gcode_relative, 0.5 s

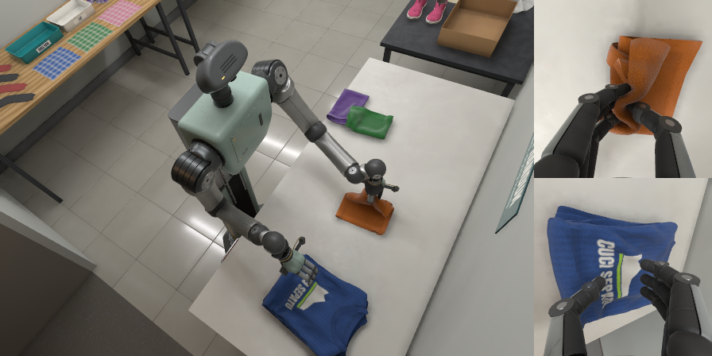R 458 -248 954, 44 1 -90, 90 3 44, 50, tips 0 -35 145, 23 33 147, 0 33 146, -23 33 147. L 546 215 888, 6 7 -100, 5 -100 -7, 7, tips 0 13 144, 23 2 146, 0 -11 147, -23 0 145. Base. Camera 693 -552 2266, -38 39 -84, 85 52 -14

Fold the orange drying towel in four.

T1 G91 G1 X0.1 Y-2.9 Z-0.8 A0.0 B0.0 C0.0 S50.6
T2 G91 G1 X0.1 Y-2.6 Z0.8 A0.1 B0.0 C0.0 S0.6
M100 (base) 0.1 -0.9 -0.1
